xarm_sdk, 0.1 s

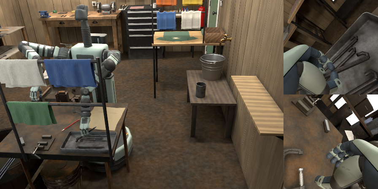R 426 -263 884, -1 0 -100, 100 -1 -1, 39, tips 12 13 104, 18 65 105, 3 65 105, -11 65 102. L 649 200 786, -1 1 -100, -97 -25 1, 0, tips 15 -29 90, 16 -46 92, 5 -37 55, -8 -35 49. Base. Camera 1741 892 1724, -85 -24 -47, -25 97 -4
right.set_servo_cartesian([425.9, -263.5, 884.4, -179.5, -0.1, 89.7])
right.set_gripper_position(416)
right.move_thumb(12.0, 13.3, 104.3)
right.move_index(17.9, 65.4, 105.0)
right.move_middle(2.8, 65.3, 105.2)
right.move_ring(-11.0, 65.5, 101.9)
left.set_servo_cartesian([649.0, 199.7, 786.5, 179.4, 0.5, -75.6])
left.set_gripper_position(0)
left.move_thumb(14.6, -28.8, 90.2)
left.move_index(15.9, -46.0, 92.0)
left.move_middle(5.4, -36.6, 54.8)
left.move_ring(-8.3, -34.8, 48.6)
base.move(0.0, 0.0, 0.0)

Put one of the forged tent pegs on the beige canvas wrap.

right.set_servo_cartesian([425.9, -263.2, 884.8, -179.5, -0.1, 89.7])
right.set_gripper_position(418)
right.move_thumb(12.1, 13.1, 104.3)
right.move_index(17.9, 64.8, 105.0)
right.move_middle(2.9, 65.1, 104.5)
right.move_ring(-10.9, 65.7, 101.9)
left.set_servo_cartesian([649.4, 200.4, 796.1, 179.5, 0.6, -75.7])
left.move_thumb(15.2, -33.0, 88.2)
left.move_index(16.5, -42.1, 89.8)
left.move_middle(5.4, -36.6, 54.9)
left.move_ring(-8.3, -34.3, 49.2)
base.move(-0.1, 0.0, 0.0)
